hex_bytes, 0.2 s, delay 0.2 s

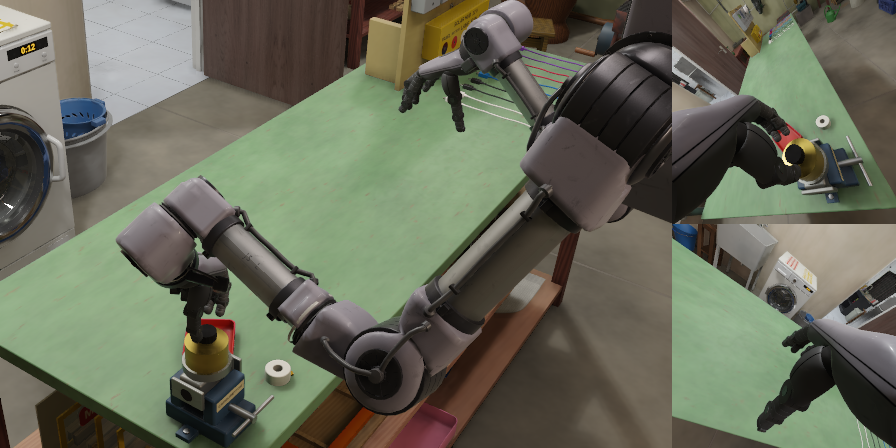R 221 699 1446, 0 100 0, -78 0 63, 96, tips 15 -12 123, 26 105 124, 5 106 125, -16 106 122, -40 102 103. L -132 801 960, 0 100 0, -29 0 -96, 46, tips 15 -16 124, 23 -78 125, 5 -77 125, -11 -40 66, -27 -38 60. Base. Camera 987, 4 55 84, 100 -6 0

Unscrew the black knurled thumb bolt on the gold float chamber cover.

8008008008008008000008008008008008008008008008008008008008008008007FD80181C8007FEA8484F800800800800800800800800800800800800800800800800800800
